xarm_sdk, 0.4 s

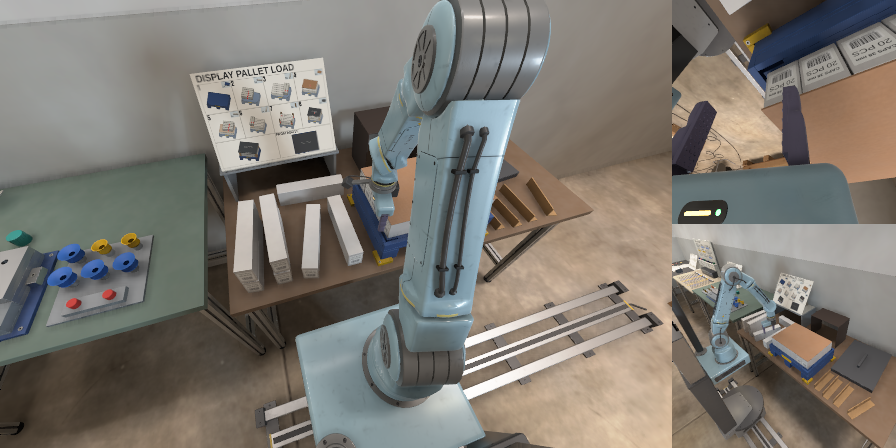R 433 -90 211, 0 -1 -100, 97 -25 0, 65. Base. Camera 11 164 770, 57 -17 -80, -29 -96 0
arm.set_servo_cartesian([432.5, -90.3, 211.4, 179.8, 0.3, 75.4])
arm.set_gripper_position(762)
base.move(0.0, 0.0, 0.0)

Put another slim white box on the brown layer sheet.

arm.set_servo_cartesian([458.1, 16.5, 207.6, 179.6, -0.1, 108.2])
base.move(0.0, -0.2, 0.0)
